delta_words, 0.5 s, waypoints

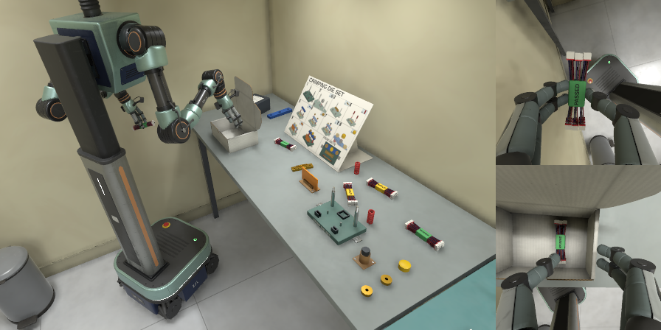R -125 683 1366, 28 96 8, 53 -9 -84, 55, tips 0 -36 145, 12 35 146, -12 35 146. L -621 735 1529, 30 95 5, 14 1 -99, 20, tips 0 16 145, 12 -20 146, -12 -20 146. Base. Camera 815, -5 56 83, 100 9 0

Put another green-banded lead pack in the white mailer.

R right 111 up 17 near 95 tipnear 20 ccw 20 tipleft 1 open 1t500500500i500500500m500500500 L right 1 up 1 near 1 tipaway 0 close 15t500485493i500514495m500514495 B500500500
